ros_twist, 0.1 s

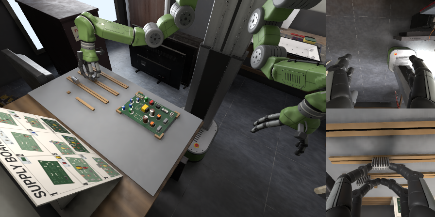R 517 -499 56, 31 0 -95, 0 100 0, 34, tips 19 -25 146, 18 25 146, -18 5 140, -18 -6 140. L 370 378 117, 0 0 -100, 0 -100 0, 126, tips 18 74 147, 18 -74 147, -18 -74 147, -18 74 147. Base. Camera 844 175 579, -56 -33 -76, -57 82 5

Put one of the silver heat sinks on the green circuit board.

right_twist: {linear: {x: -0.003, y: 0.018, z: 0.075}, angular: {x: 0.01, y: 0.01, z: -0.13}}
right_gripper: {position: 0.019}
right_thumb: {thumb_x: 0.000, thumb_y: 0.017, thumb_z: -0.006}
right_index: {index_x: 0.000, index_y: -0.017, index_z: -0.006}
right_middle: {middle_x: 0.000, middle_y: 0.000, middle_z: 0.000}
right_ring: {ring_x: 0.000, ring_y: 0.014, ring_z: 0.000}
left_twist: {linear: {x: 0.000, y: 0.000, z: 0.000}, angular: {x: 0.00, y: 0.00, z: 0.00}}
left_gripper: {position: 0.126}
left_thumb: {thumb_x: 0.000, thumb_y: 0.000, thumb_z: 0.000}
left_index: {index_x: 0.000, index_y: 0.000, index_z: 0.000}
left_middle: {middle_x: 0.000, middle_y: 0.000, middle_z: 0.000}
left_ring: {ring_x: 0.000, ring_y: 0.000, ring_z: 0.000}
cmd_vel: {linear: {x: 0.000, y: 0.000}, angular: {z: 0.00}}
